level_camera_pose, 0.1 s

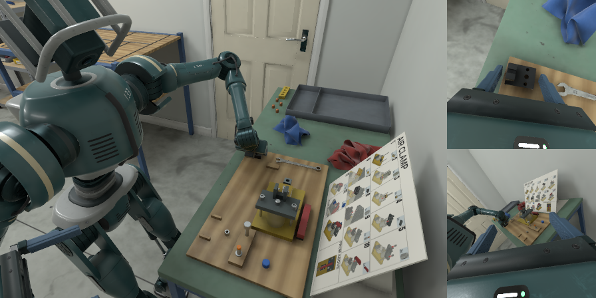R -236 393 231, 84 7 53, 49 30 -82, 110. L 108 658 867, 22 74 63, 94 1 -33, 76. Base. Camera 1542, -2 60 80, 100 3 0
R441598308584507553549530418110 L527664467522574563594501467076 B500500500

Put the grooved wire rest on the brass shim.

L527665467522574563594500467076
